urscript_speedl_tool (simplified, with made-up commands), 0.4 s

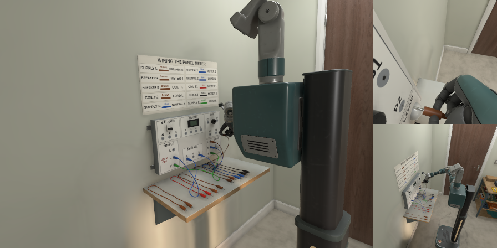R 220 283 1233, -54 81 23, 76 36 54, 1, tips 18 35 106, 19 56 108, 7 46 62, -11 44 56, -22 42 51. Base. Camera 474, -1 15 99, 100 6 0

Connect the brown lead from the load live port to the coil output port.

speedl(in_tool([0.006, 0.000, 0.003, 0.03, 0.00, -0.05]), a=5)
rq_move(255)
set_thumb([-0.002, -0.017, 0.011])
set_index([-0.003, 0.015, 0.012])
set_middle([0.000, 0.001, 0.003])
set_ring([0.000, 0.000, 0.000])
set_little([-0.001, 0.000, 0.001])
set_base([0.000, 0.000, 0.000])
